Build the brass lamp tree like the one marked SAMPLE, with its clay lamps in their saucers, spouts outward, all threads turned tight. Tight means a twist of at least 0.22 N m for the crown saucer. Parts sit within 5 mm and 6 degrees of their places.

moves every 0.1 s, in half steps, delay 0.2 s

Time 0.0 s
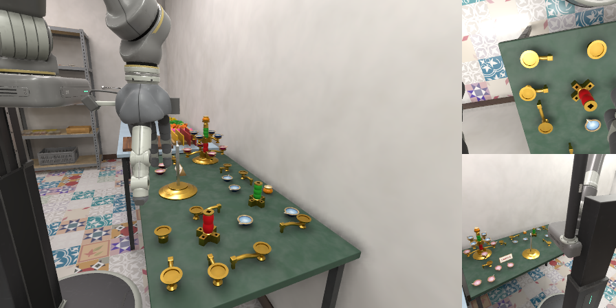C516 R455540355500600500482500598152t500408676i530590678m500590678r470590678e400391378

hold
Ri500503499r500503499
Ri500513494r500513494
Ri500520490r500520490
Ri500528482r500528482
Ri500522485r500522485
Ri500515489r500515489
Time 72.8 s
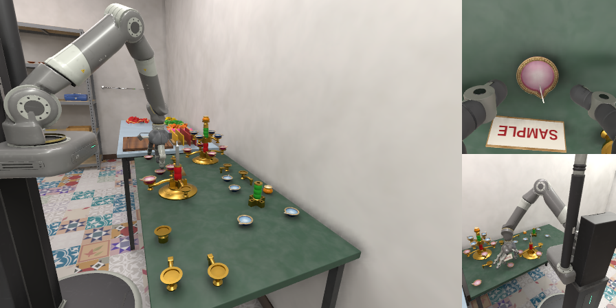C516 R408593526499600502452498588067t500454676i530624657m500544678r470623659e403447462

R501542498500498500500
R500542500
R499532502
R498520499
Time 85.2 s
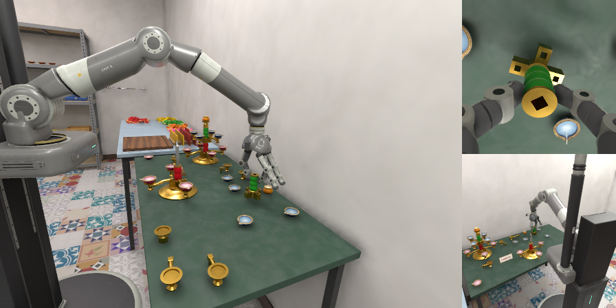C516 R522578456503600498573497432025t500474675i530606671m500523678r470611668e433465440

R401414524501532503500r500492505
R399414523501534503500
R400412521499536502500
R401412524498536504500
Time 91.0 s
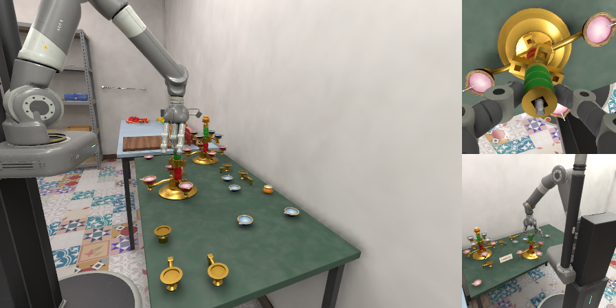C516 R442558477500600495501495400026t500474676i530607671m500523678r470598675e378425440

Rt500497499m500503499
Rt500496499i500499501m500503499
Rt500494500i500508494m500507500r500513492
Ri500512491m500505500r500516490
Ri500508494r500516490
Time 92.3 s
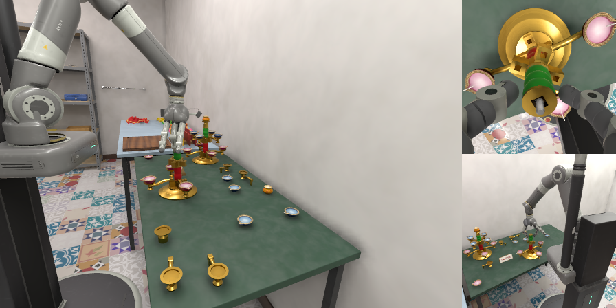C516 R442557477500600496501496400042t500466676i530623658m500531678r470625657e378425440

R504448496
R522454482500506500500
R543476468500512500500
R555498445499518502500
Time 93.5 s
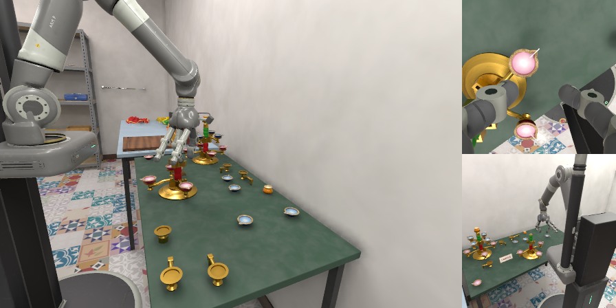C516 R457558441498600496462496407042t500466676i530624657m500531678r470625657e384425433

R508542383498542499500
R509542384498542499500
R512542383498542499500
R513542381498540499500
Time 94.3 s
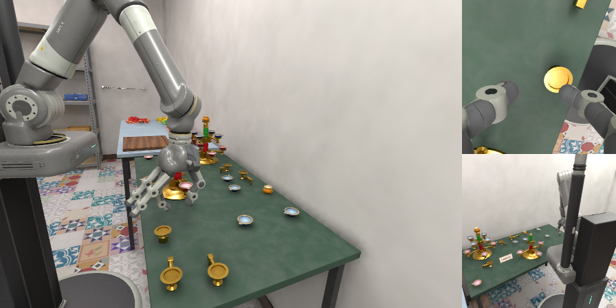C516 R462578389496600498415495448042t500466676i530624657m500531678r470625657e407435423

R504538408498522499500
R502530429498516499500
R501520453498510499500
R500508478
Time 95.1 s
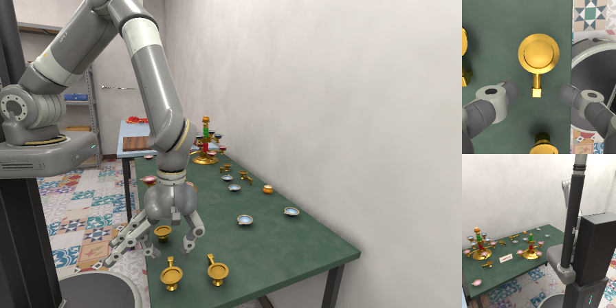C516 R464590359496600499404496472042t500466676i530624657m500531678r470625657e422447408

hold
hold
hold
R501500503
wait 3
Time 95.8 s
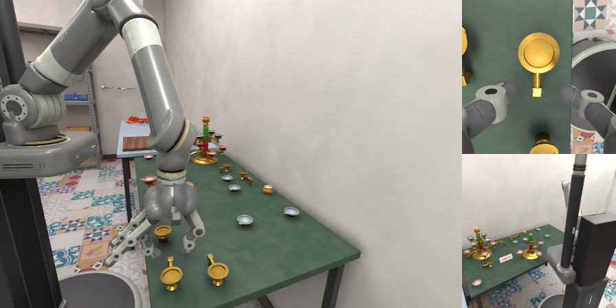C516 R464590359496600499404496472042t500466676i530624657m500531678r470625657e422447409

R498524499t500505500m500496500
R498546499
R499548497m500496500
R499536497t500504500m500496500
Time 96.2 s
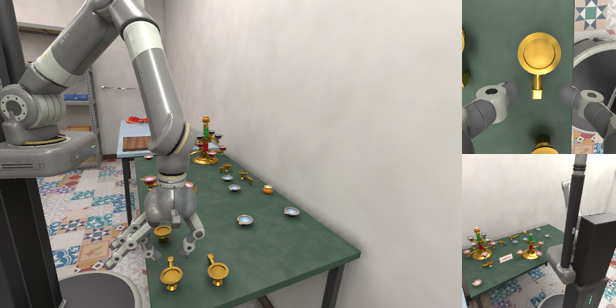C516 R463593360496600499404495472039t500468676i530624657m500530678r470625657e423448408

R497524501
R500516500t500509497i500495504m500487496r500497503
Rt500502499i500501500m500497499r500499500
Rt500507498i500496504m500489497r500497502
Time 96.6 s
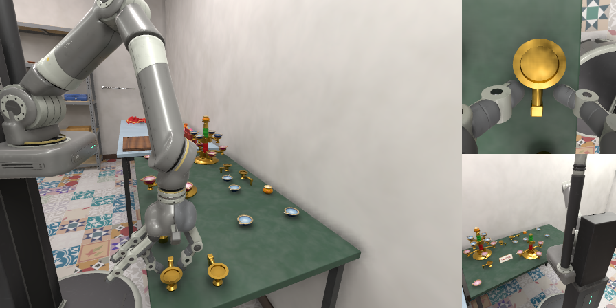C516 R463601359496600499404495472030t500472676i530624657m500526678r470625657e427453406

Rt500497502i500503498m500505503r500502498
hold
Rt500500502m500502503
Rt500504501m500496501
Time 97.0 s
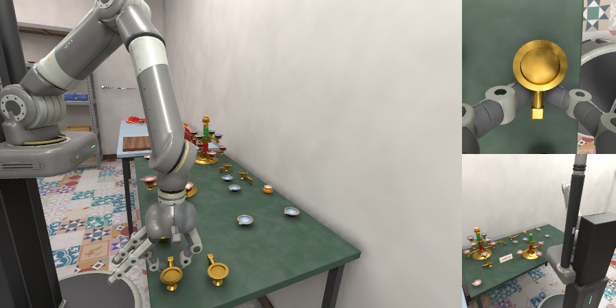C516 R463601359496600499404496472020t500476675i530623658m500519677r470623658e428453406

Rt500505500
Rt500506500m500494500
Rt500506500m500494500
Rt500505500m500494500
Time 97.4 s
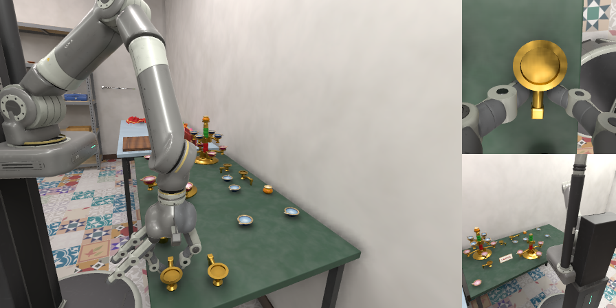C516 R463601359496600499404496472017t500478676i530624658m500518679r470625657e427453406

Rt500505500m500494500
Rt500502500m500497499
Rt500510495i500499501m500484492r500496503
Rt500519491i500495504m500470484r500493506
R500498500t500525487i500491507m500462477r500493506
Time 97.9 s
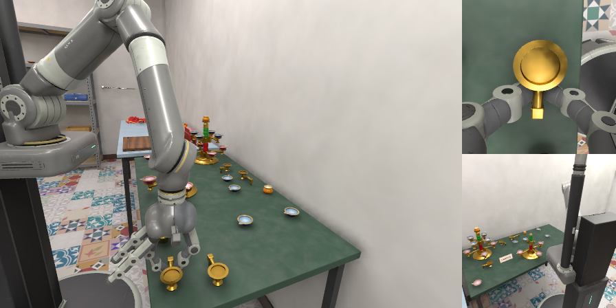C516 R463601359496600499404496472008t500482677i530624658m500514679r470625657e427453406

R500480500i500491507m500463478r500492506
R498462504500496500500t500524488i500492506r500492506
R493454523500472500500i500492505r500492506
R488456546500446500500i500492505m500463478r500492505
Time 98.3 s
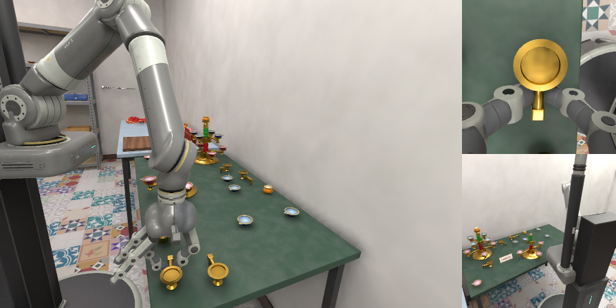C516 R463600359496600499404496472004t500484675i530616664m500512678r470617663e427452406

R488456559500428500500i500492505r500492505
R485458560500420500500i500492505r500492505
R485462560500418500500i500492505r500492505
R485464555500418500500i500493504r500492505e447460502
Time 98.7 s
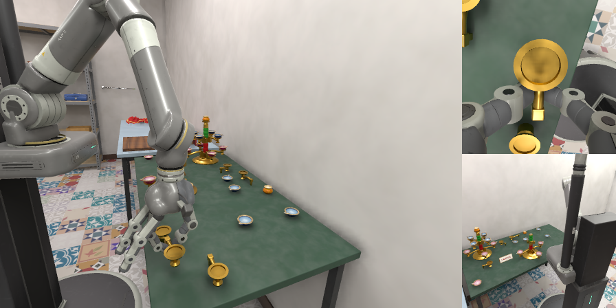C516 R461590367497600497420496440004t500484675i530607670m500512678r470607670e418443410

R487466552500418500500e447464498
R486466549500418500500e450468497
R486468549500416500500
R486470549500416500500i500498500r500501499
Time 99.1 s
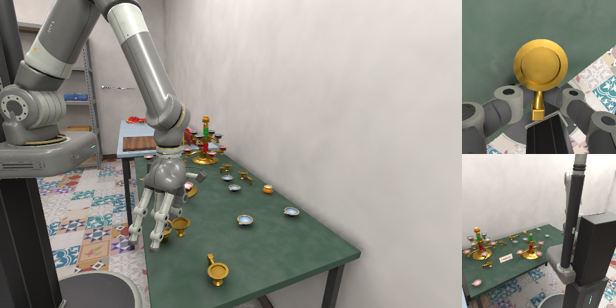C516 R458582380500600496471496404004t500484675i530599675m500512678r470599675e406434411

R485472546500418500500
R486472545502418501500
R486474545502418501500i500498501r500498500
R487474543502416501500
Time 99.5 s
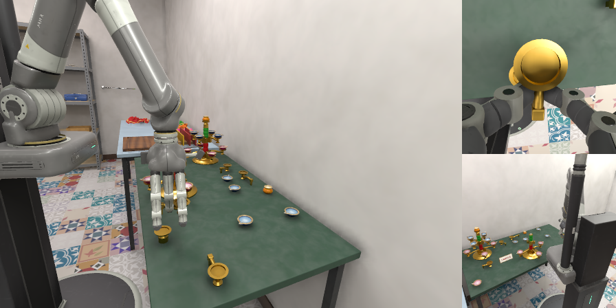C516 R455575390503600496535495406004t500484675i530596676m500512678r470598675e395428411

R485474544502416501500r500496501
R486474542502416501500
R486476542500416500500
R485478544500416500500
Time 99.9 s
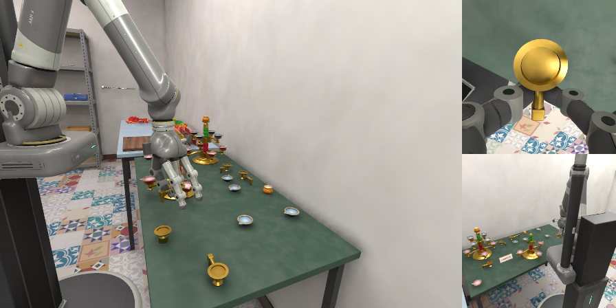C516 R452569400505600499584495446004t500484675i530595676m500512678r470596675e387424410

R483478543502416501500
R483480543502416501500
R483480543502416501500
R480482544501416503500
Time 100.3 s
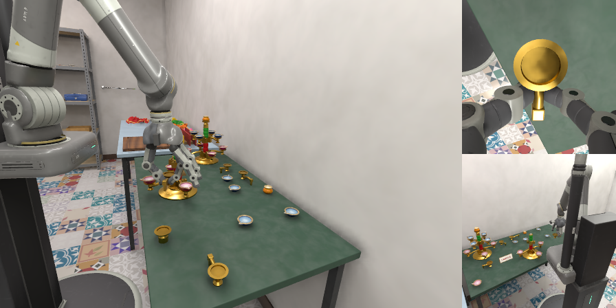C516 R449564410505600501600495507004t500484675i530594676m500512678r470594676e380422411

R478484543502416501500
R477486545502418501500
R475490546501418503500
R475494546501416503500
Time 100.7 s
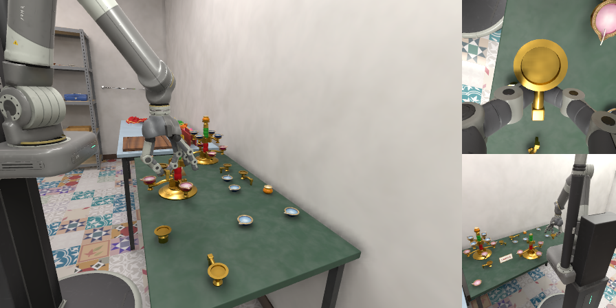C516 R444561420502600504575496566004t500484675i530594676m500512678r470594676e374420412

R477500546502416501500
R479502550502416501500
R484504554500416500500
R489506557500418500500
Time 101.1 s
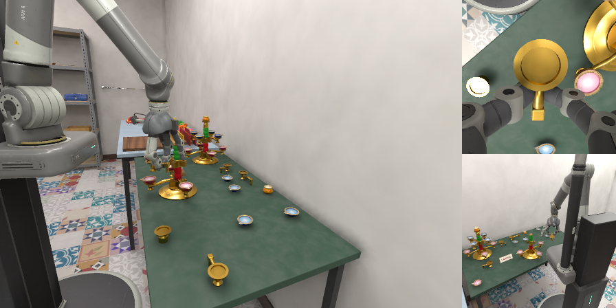C516 R439559430498600505521496598004t500484675i530594676m500512678r470594676e372420414

R494506560499418502500
R500506563501418503500
R504506567502418501500
R508504569502420501500
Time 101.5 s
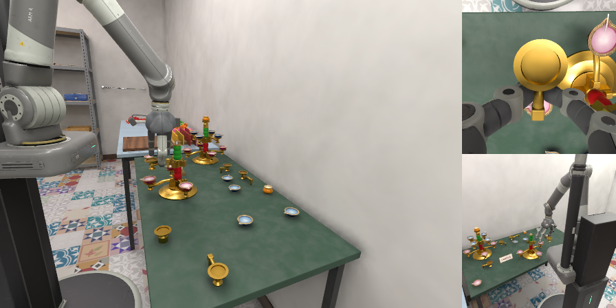C516 R436561442496600502458496591004t500484675i530594676m500512678r470594676e375420416

R509502567500426500500e545514505
R511500562500436500500
R511500550500452500500
R507500535500468500500
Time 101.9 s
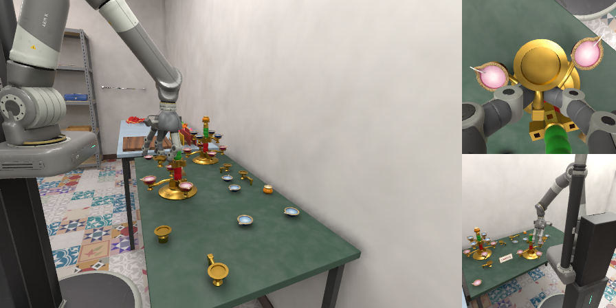C516 R437562457494600499414496550004t500484675i530594676m500512678r470594676e384423417

R504498518501484498500
hold
hold
hold
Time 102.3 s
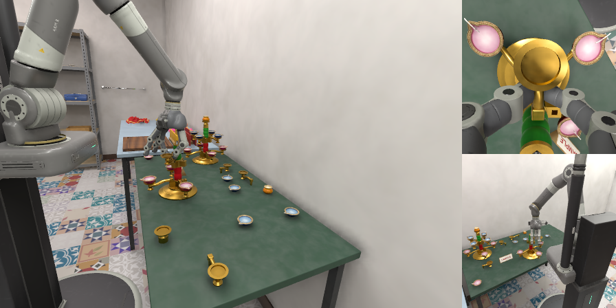C516 R439562465495600497403496525004t500484675i530594676m500512678r470594676e389425419

R500500500
hold
R498500499
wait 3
R501504498498500504500
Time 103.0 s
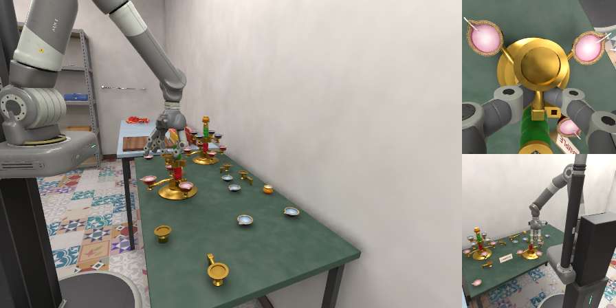C516 R439562465495600498403496526004t500484675i530594676m500512678r470594676e389425419

R502510496
R504512497
R501512498
R499516502
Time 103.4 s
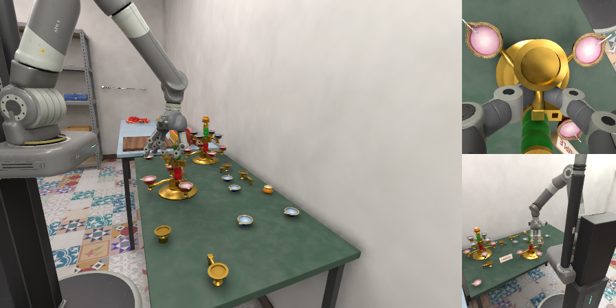C516 R439564465494600497404495526004t500484675i530594676m500512678r470594676e391426419

R499520502
R500518500
R500512500
R500508500
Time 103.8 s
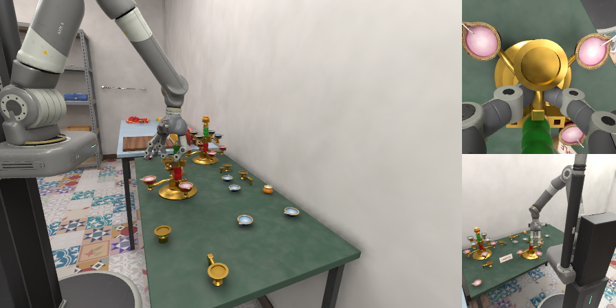C516 R439567465494600497404495526004t500484675i530594676m500512678r470594676e394427419

R500504500
hold
hold
R500500500t500518492m500471484
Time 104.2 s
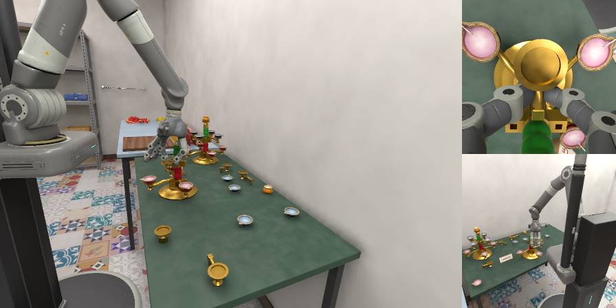C516 R439569465494600497404495526004t500484675i530594676m500512678r470594676e396428419

R500500500501500503500t500506498m500489496
Rt500499500m500501500
R500500500500500500500t500498500m500502500
R500500500t500497500m500503500
Rt500496500m500503500
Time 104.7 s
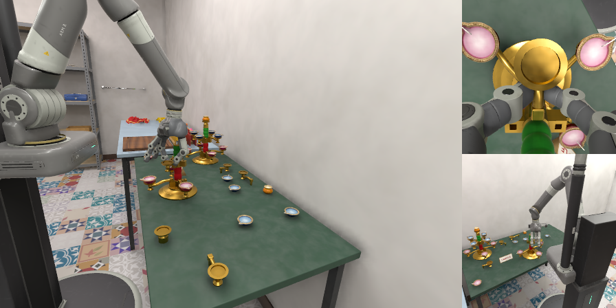C516 R439569465492600497404493526007t500483676i530594676m500513678r470594676e396428419

Rt500490500i500515492m500511500r500514493
Rt500492500i500517491m500509500r500520489
Rt500495500i500517490
Ri500516489r500518488
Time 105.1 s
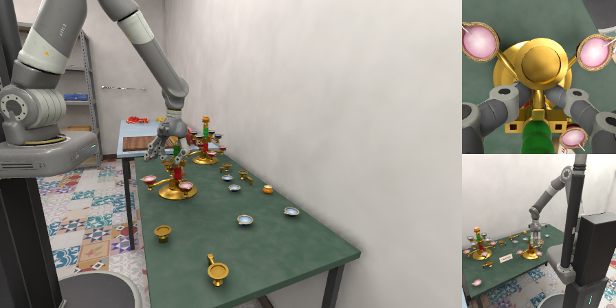C516 R439569465493600497404494526016t500479676i530597675m500518679r470596675e396428419

Ri500514489
Rr500509493
Ri500506495
R500498500r500502498
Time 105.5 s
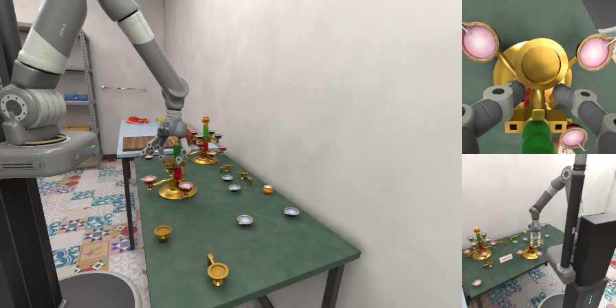C516 R439569465493600497404494526028t500474676i530618662m500525679r470621661e396428419

R500492500
R500470500r500503497
R500446500498500499500
R501428507496500500500
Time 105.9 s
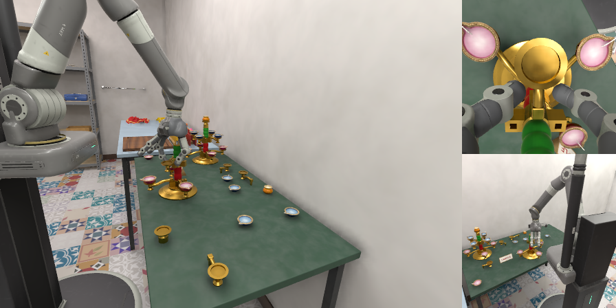C516 R439568465493600497404494526028t500474676i530625657m500525679r470622659e396428419

R504420518491498500500
R510418534486496502500
R511422548480494503500
R513444558480494503500
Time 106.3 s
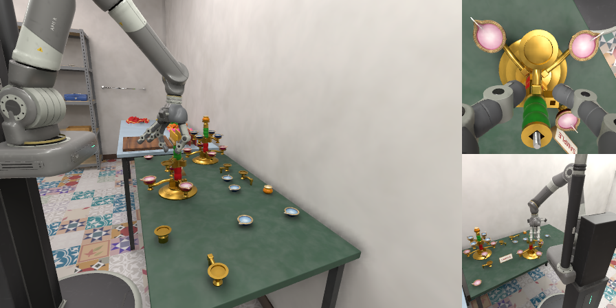C516 R440554466494600494403496525028t500474676i530624657m500525679r470622659e386424419

R515474564480496503500
R515510568479494503500
R516540571477494502500
R517568573474492503500
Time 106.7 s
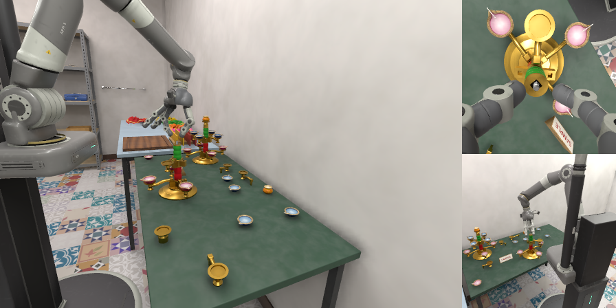C516 R442541478492598480402497522028t500474676i530624657m500525679r470622659e392426425

R515586573472492502500
R512592564475492501500
R509584554480492499500
R508564538487494498500
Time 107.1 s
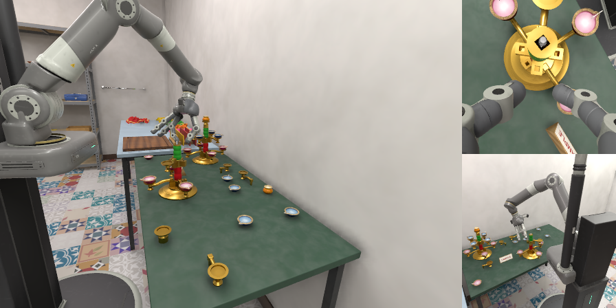C516 R446554493491592461402498517028t500474676i530624657m500525679r470622659e410442444

R505542525494498499500
R501520512
R501506503
hold
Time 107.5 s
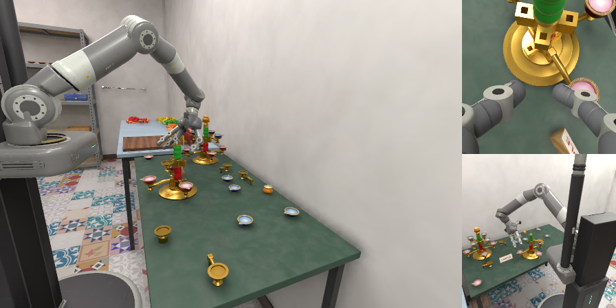C516 R447568502493587451401499514028t500474676i530624657m500525679r470622659e417457459

hold
hold
B500500501
B500500510
B500500527
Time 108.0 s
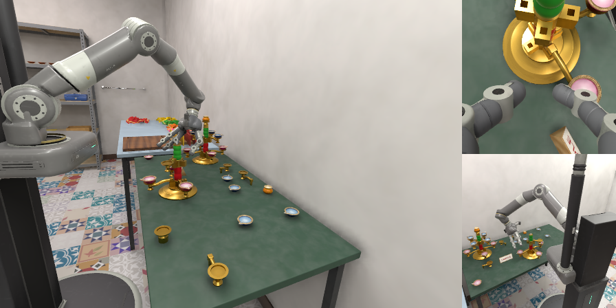C516 R447569502493587451401500514028t500474676i530624657m500525679r470622659e417457460

R496500503 B501500545
R496500503498498499500 B501500556
R499500502 B501500559
B501500554
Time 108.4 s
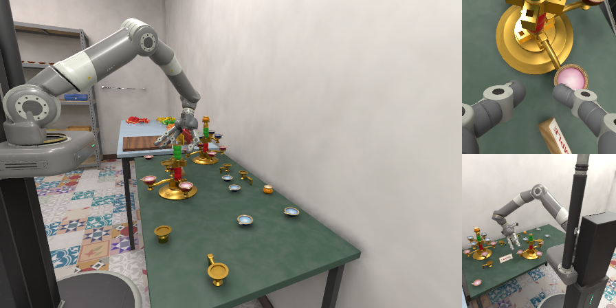C516 R440569510496587451400500506028t500474676i530624657m500525679r470622659e413457465

B501500542
B500500525
B501500512
R504500497 B507500516
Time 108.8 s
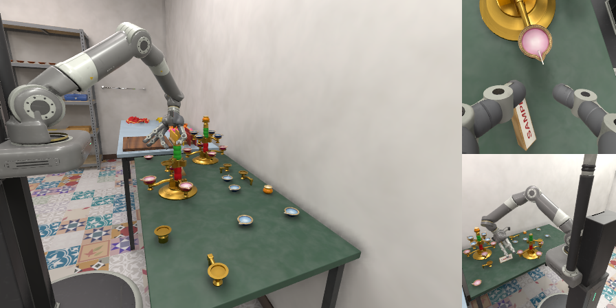C516 R423569526505587450401500489028t500474676i530624657m500525679r470622659e404458478

R503500499 B515500532
B521501549
R496500503 B525501559
B526501560
